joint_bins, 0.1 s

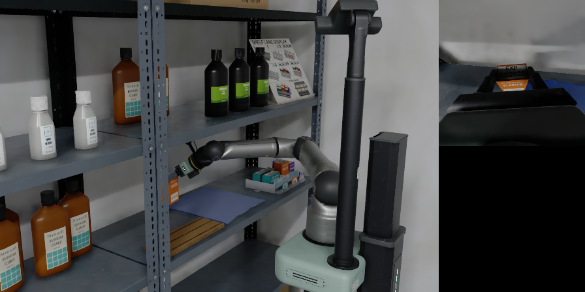R joints 57 85 94 112 51 -55 59, 693 10 993, 81 16 -56, 19 -98 -1, 67. Torso joints 520. Base. Camera -510 1388 1554, 56 -79 -23, -82 -58 0

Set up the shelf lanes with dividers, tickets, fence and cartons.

139 127 129 128 135 133 118 139 129 128 128 128
